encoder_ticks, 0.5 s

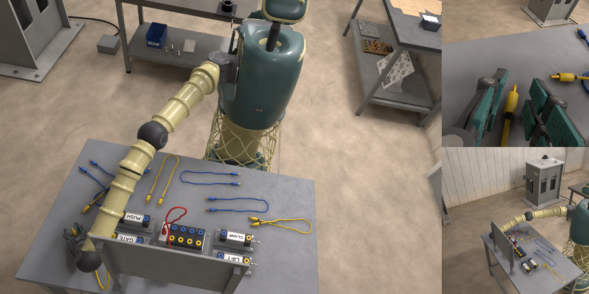R joints 95 26 14 31 -64 -97 -53, 833 -716 34, -59 -57 -57, -69 72 0, 31. Torso joints 640. Base. Camera 1301 -244 1299, -61 5 -79, -6 99 11
3134,2345,2207,2402,1318,942,1445,31,640,0,0,2048

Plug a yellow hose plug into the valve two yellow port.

3131,2346,2207,2400,1319,944,1444,7,640,0,0,2048
